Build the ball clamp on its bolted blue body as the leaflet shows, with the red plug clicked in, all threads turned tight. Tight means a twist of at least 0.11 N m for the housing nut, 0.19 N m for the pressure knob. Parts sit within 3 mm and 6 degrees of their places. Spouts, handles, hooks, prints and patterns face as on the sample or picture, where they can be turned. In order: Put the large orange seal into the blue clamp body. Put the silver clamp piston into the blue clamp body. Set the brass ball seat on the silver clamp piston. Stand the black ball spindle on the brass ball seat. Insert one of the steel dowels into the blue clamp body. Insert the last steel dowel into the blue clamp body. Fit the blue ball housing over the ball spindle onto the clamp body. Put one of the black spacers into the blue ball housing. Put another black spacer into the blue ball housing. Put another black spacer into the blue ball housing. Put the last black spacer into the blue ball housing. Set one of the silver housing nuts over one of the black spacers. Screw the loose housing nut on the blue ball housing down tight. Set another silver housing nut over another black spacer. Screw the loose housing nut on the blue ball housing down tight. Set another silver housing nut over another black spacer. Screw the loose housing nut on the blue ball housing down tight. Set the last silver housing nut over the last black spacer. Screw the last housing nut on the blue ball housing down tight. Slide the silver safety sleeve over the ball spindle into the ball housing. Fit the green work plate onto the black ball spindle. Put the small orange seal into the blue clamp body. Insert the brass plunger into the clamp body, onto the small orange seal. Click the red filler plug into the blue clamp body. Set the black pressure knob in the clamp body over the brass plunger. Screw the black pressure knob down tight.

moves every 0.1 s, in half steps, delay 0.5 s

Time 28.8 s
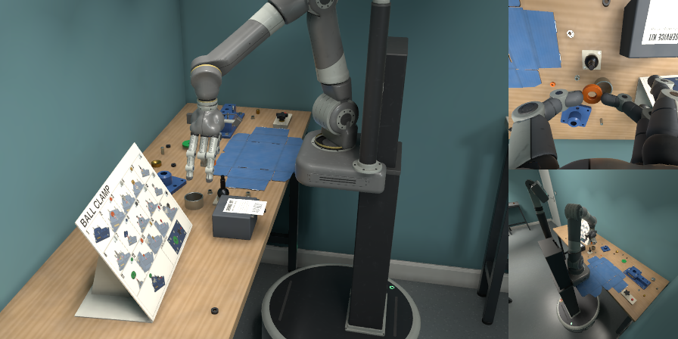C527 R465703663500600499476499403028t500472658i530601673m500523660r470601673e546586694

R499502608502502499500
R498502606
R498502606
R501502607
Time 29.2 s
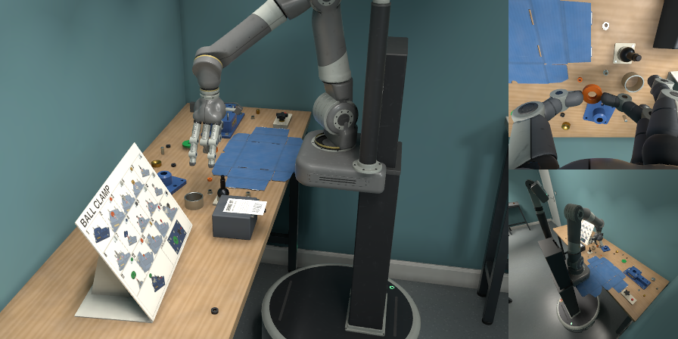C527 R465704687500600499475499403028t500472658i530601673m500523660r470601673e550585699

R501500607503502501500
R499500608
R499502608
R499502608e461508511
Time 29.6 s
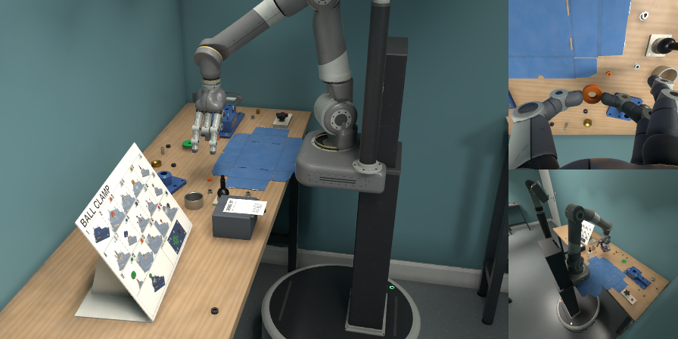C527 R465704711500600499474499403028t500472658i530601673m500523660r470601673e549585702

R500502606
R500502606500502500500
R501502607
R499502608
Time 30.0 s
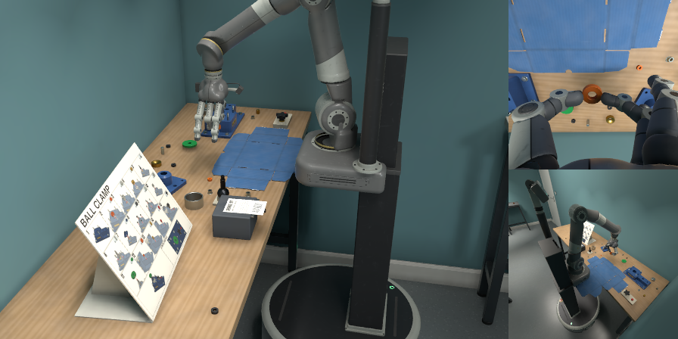C527 R465704735500600500474500404028t500472658i530601673m500523660r470601673e545586705

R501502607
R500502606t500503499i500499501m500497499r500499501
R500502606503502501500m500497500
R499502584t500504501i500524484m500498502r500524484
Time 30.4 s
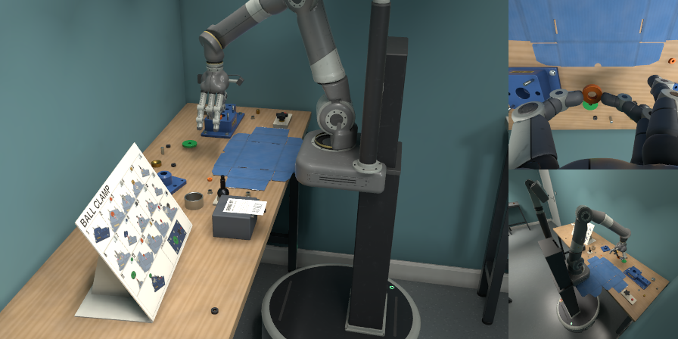C527 R465705758500600499473499404028t500472658i530601673m500523660r470601673e536588709

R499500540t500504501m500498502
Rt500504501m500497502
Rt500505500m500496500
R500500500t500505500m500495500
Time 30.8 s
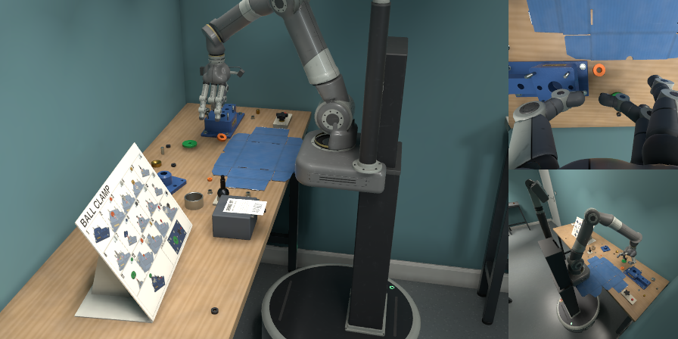C527 R465705782500600499473499404021t500474657i530601673m500519658r470601673e525593718

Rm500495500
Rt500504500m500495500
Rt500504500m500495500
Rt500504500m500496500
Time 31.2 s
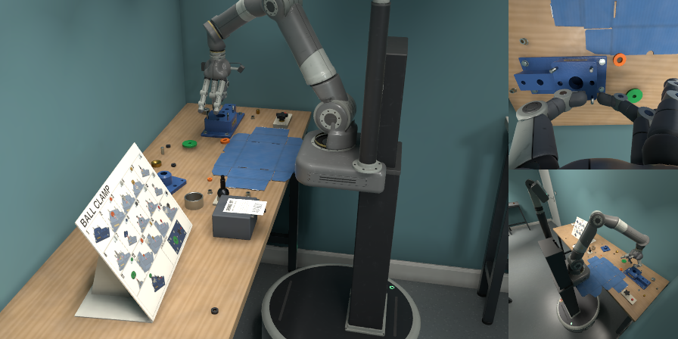C527 R465705793500600499472500404014t500478658i530622659m500516660r470622659e521596723

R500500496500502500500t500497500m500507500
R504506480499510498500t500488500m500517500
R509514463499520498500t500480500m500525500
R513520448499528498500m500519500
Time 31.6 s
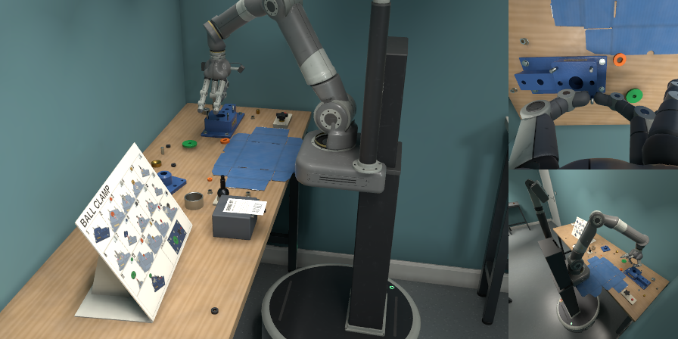C527 R465705793500600500472500404004t500483658i530624657m500511660r470624657e521596723

R514524439499534498500t500488500
R515532438498536496500
R514542440498534496500
R510552456498526496500t500499500
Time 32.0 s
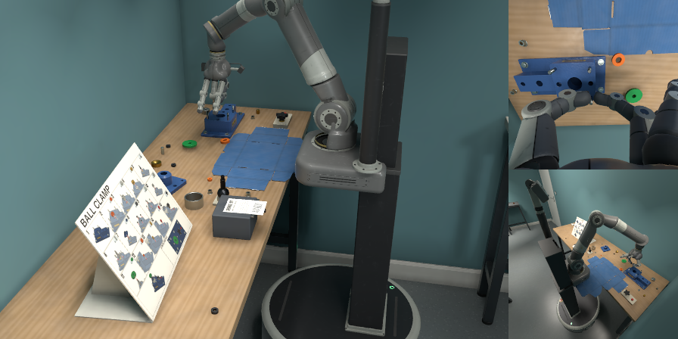C527 R465706791501600500469500405008t500482658i530624657m500514660r470624657e522596722

R506554471497516499500
R504546485
R504532494500502500500
R501516497
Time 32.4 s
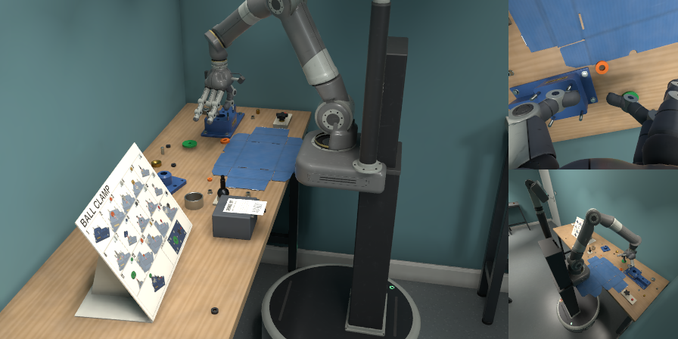C527 R468711779502600499447500415043t500466658i530624657m500532660r470624657e524593716

hold
R500500500
hold
hold
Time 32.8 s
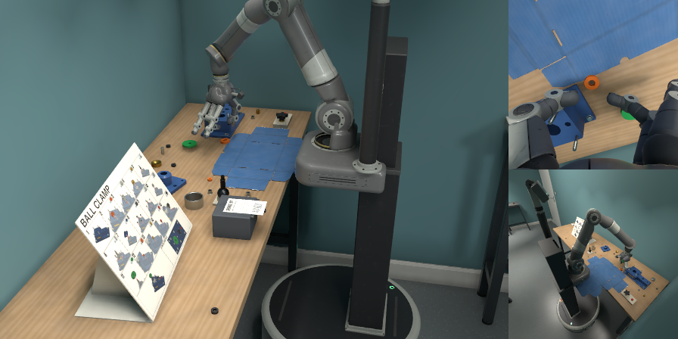C527 R470722772503600497435500424045t500465658i530624657m500533660r470624657e522595715

R499516503
R500532504
R499540503
R501536502
R500530500e479512503
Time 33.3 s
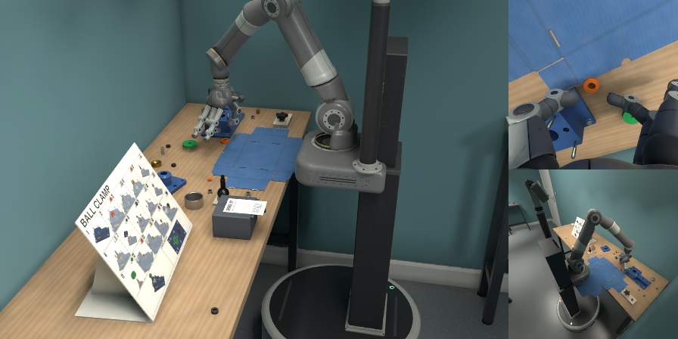C527 R470725771503600498435500424045t500465658i530624657m500533660r470624657e520595715

R500524500e483510501
R500512500e492506502
R502504499
hold
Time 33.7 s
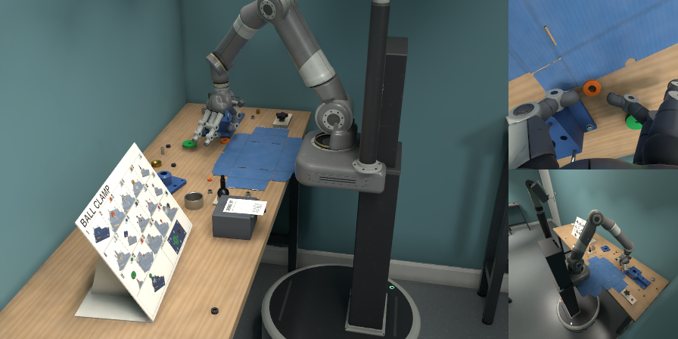C527 R470730772503600497435500424045t500465658i530624657m500533660r470624657e517597717

R500500500
hold
hold
R498502501497500499500t500503500m500495500
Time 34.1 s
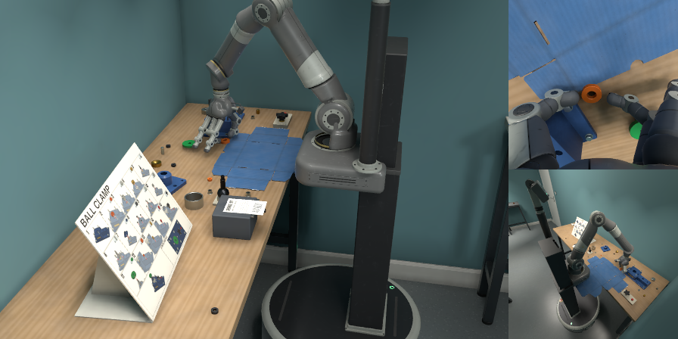C527 R470736772503600497435500424045t500465658i530624657m500533660r470624657e514599718

R498502501496500495500
Rt500506500m500495500
Rt500506500m500495500
Rm500495500
Rt500504500m500495500
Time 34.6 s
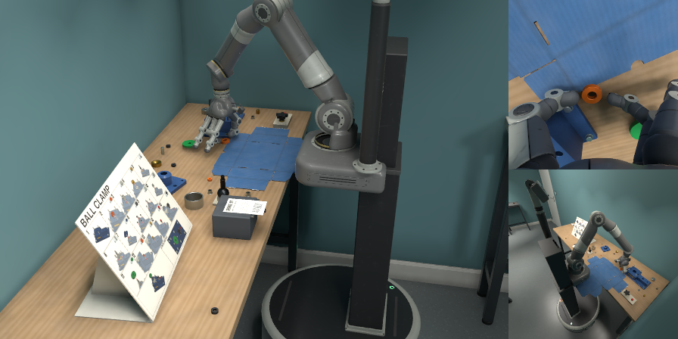C527 R470736772503600498435500424045t500465658i530624657m500533660r470624657e514599718

Rt500503500m500495500
Rt500503500m500495500
Rt500503500m500495500
Rt500500499m500498499
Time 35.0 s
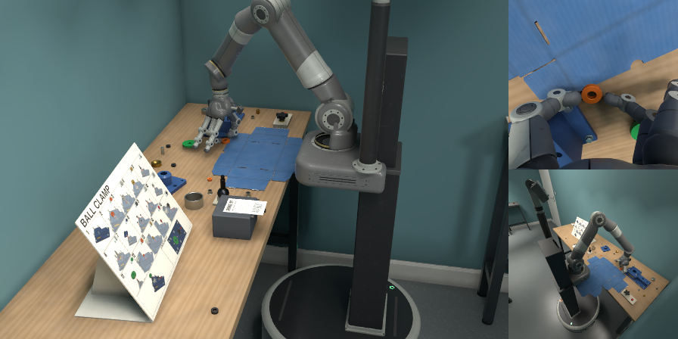C527 R470736772505600496435500424034t500469658i530624657m500527660r470624657e512600718

Rt500502498i500496503m500495497r500496503
Ri500493506r500493506
R500498500t500504499i500493506m500494498r500493506
R500482500i500492506r500492506
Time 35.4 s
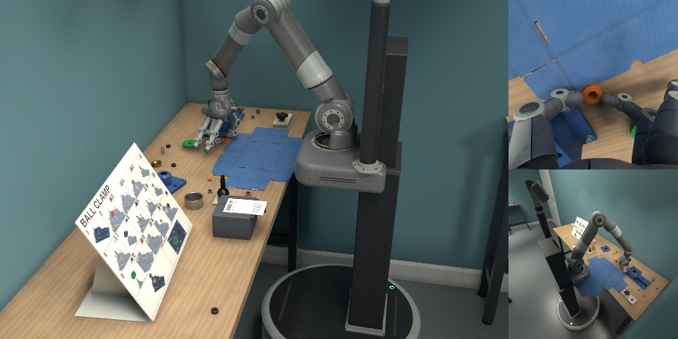C527 R470736772505600496435500424026t500473658i530624657m500522660r470624657e512600718

R500462500i500492506r500492506
R501442502i500492506r500492506
R499428503i500492505r500492505
R498422510500496500500
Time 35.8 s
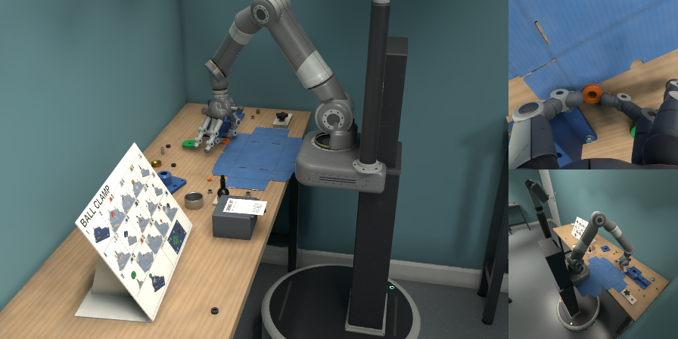C527 R470736772505600496435500424025t500473658i530621660m500521660r470621660e512600718

R496426524498492501500
R493440547499484503500i500495503m500494497r500495503
R490456569500476504500i500494503r500494503
R489478580498470505500
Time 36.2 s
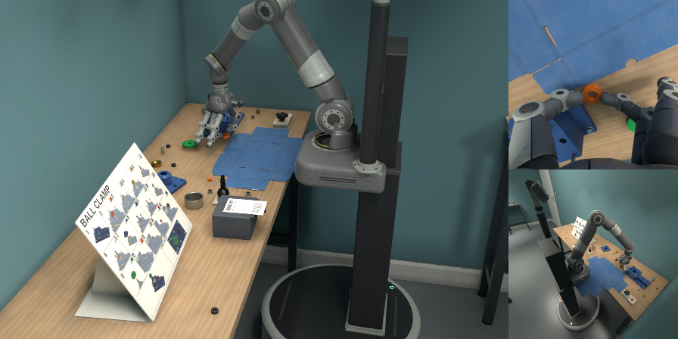C527 R470728772505600496435500424025t500473658i530612667m500521661r470612667e517597717

R487498585499468507500e470526545
R487510585499468507500
R489514576499472507500
R492526554500480504500
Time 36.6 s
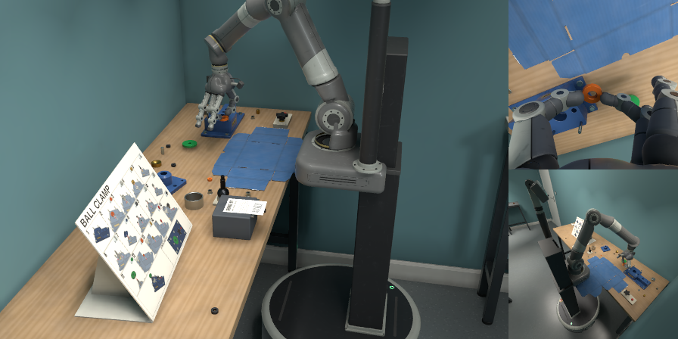C527 R469713778504600496441499420025t500473658i530606671m500521661r470606671e523594717

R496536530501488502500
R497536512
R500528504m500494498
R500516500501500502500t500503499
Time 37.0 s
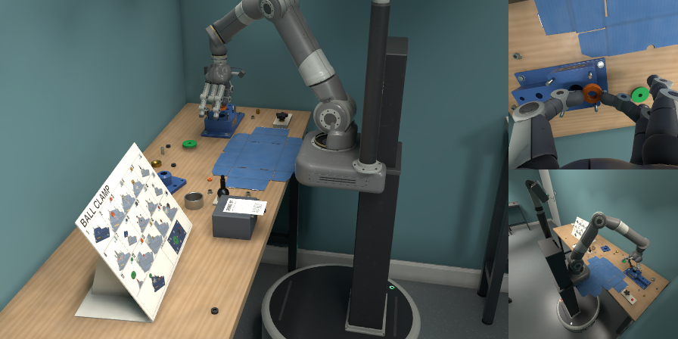C527 R466710796500600495461495408025t500473658i530600674m500521660r470600674e518599727

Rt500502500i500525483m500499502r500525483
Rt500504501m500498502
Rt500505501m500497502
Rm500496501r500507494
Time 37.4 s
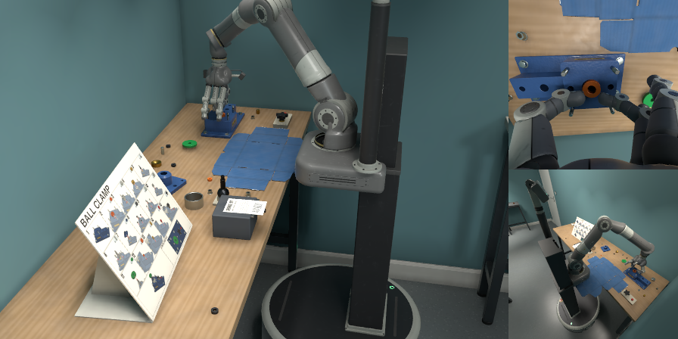C527 R465717804499600494472494404018t500475658i530600674m500517658r470600674e514604734

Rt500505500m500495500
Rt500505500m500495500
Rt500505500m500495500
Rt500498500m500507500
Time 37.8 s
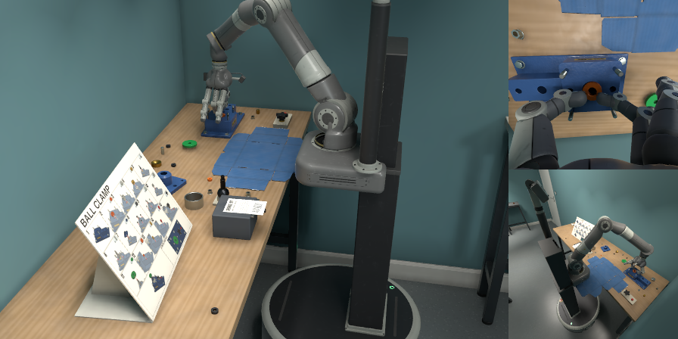C527 R465719804498600495472494404014t500478657i530618663m500515659r470618663e514605735

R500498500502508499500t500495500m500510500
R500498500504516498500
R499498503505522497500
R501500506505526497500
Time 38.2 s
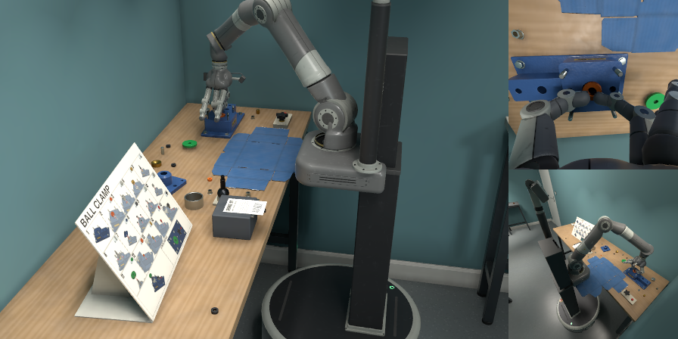C527 R465719804498600495472494404003t500483658i530625657m500510660r470624657e514604734

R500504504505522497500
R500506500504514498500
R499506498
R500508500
